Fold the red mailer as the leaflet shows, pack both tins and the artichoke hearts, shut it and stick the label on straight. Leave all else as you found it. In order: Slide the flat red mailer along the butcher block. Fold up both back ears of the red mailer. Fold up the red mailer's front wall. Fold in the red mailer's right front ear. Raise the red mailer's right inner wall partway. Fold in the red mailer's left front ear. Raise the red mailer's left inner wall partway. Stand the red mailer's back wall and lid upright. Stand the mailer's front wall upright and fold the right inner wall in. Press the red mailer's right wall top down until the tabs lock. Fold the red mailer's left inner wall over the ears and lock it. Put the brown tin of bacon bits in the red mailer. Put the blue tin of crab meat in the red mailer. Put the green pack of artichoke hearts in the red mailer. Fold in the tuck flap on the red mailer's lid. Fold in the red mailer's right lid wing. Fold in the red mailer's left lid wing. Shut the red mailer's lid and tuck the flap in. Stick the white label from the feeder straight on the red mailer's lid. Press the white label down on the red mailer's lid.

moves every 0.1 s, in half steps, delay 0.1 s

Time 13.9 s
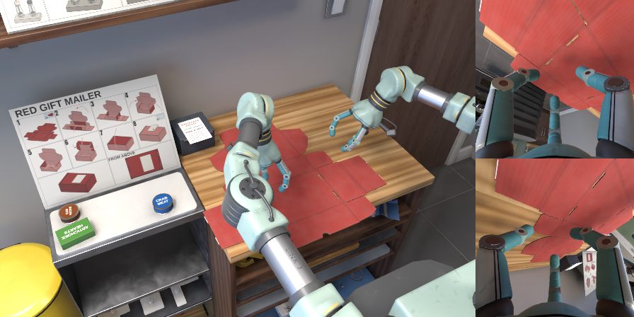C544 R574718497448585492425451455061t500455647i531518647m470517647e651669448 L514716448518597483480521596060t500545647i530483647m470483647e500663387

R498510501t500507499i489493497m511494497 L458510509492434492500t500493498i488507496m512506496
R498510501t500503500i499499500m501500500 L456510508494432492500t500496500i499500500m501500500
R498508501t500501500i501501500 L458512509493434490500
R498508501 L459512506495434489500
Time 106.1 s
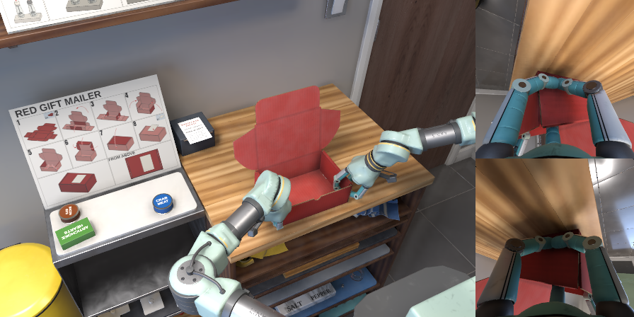C544 R571736464461590521446496416005t500491640i509498635m498513643e660662443 L519736438509590542401504514004t500509642i507504638m493489641e473687356

hold
hold
R501510497499486498500t500509495i496501499m518485485 L499510498498514501500t500487492i484505490m516513489
R501500497499472498500t500502499i499500500m504495498 L500496500500528500500t500497498i496501498m504504498
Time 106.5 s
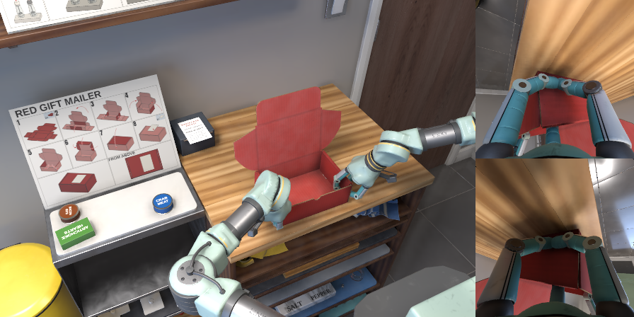C544 R571736464461590521446496416005t500491640i509498635m498513643e660662443 L519736438509590542401504514004t500509642i507504639m493489641e473687356

R504492498500460500500t500499500i501500500m499500500 L500488500500540500500t500501500i501500500m499500500
R504484498500454500500t500497500i502501500m499500500 L499482498502544499500t500502500i502499500m498499500
R504476500501454502500t500497500i503502500m499501499 L498472496502544499500t500502500i502498500m498499500
R504462498500458500500t500493501i505504503m495502500 L498460494502540499500t500505500i505496501m495498500
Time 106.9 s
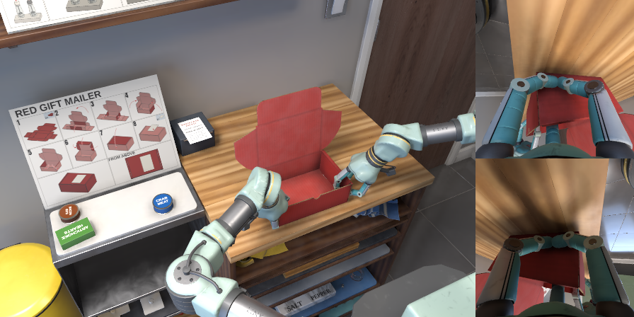C544 R571735465458590512466496406009t500489640i510498635m494515644e662662443 L519735439519590539407504536009t500512643i510503639m491487642e473687355

R506434498500472500500t500480504i517514508m480507501 L498432496500528500500t500518502i515488505m482494503
R504406498t500477505i519516509m473507501 L498406496t500529503i523481507m470488503
R504384498498496501500t500484504i515514507m479503501 L498382496t500531503i528478506m467487503
R506384498494502502500i507508504m490499501 L492382491t500528501i528479503m473488501
